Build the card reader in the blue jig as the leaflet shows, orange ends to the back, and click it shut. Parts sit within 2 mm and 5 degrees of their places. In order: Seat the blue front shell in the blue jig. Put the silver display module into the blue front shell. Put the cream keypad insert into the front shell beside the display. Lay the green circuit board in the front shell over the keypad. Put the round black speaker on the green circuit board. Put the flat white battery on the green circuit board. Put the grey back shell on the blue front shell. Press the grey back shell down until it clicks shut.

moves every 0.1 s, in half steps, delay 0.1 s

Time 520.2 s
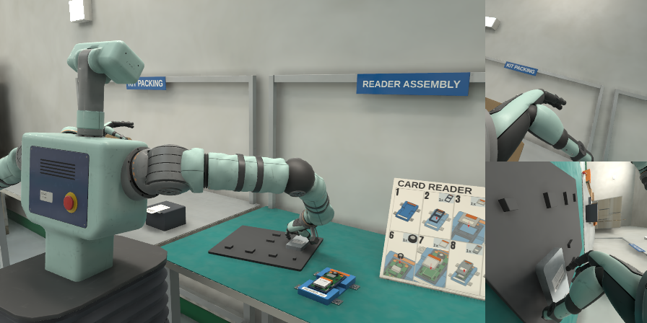C512 R547640579529580552413499550049t513498604i513581606m505537562e531563491 L391552629597523512501544410081t513510603i518411604m503411605e291584570

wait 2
Rt500506500i500495500
Rt500511500i500490500
Rt500505501i500497501
Rt500501500i500501500
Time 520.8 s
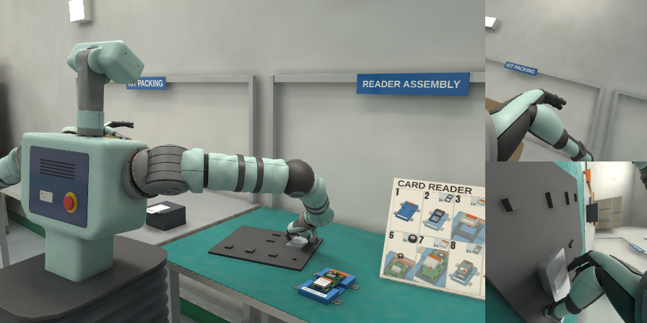C512 R547640579529580552413499550041t513502604i513576606m505537562e531563491 L391552629597523512501544410081t513510603i518411604m503411605e291584570

Rt500503500i500498500
Rt500502500i500497499
Rt500503500
Rt500499500i500502500
Rt500504500i500498500
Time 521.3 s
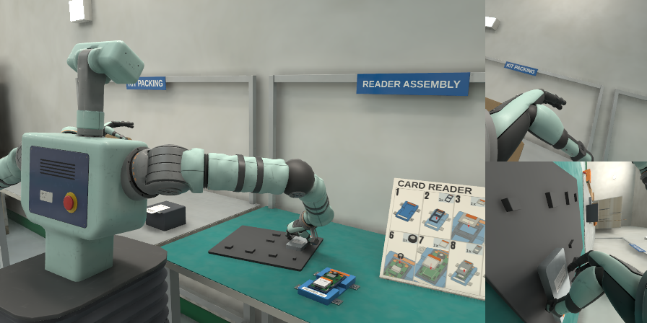C512 R547640579529580552413499550037t513506605i513573605m505537562e531563491 L391552629597523512501544410081t513510603i518411604m503411605e291584570

Rt500509500i500492500m500500497
Rt501510500i501490500
Rt501510499i501490500
Rm500500497
hold
